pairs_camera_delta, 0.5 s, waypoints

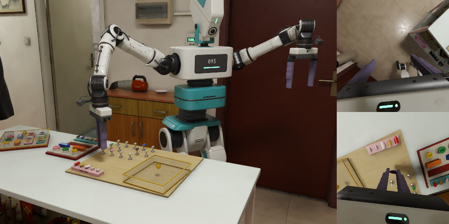R -276 137 1273, 0 97 25, -56 -21 80, 25. L 604 -126 1401, 0 97 25, -90 11 -43, 128. Base. Camera 538, 0 -97 -25

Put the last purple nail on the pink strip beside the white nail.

R: position x=-15 y=+39 z=-82 rotation rx=-0.3 ry=+51.2 rz=+13.2 grip=-3 | L: position x=+0 y=+0 z=+0 rotation rx=+0.0 ry=+0.0 rz=+0.0 | base forward=+0 left=+0 turn_left=+0.0
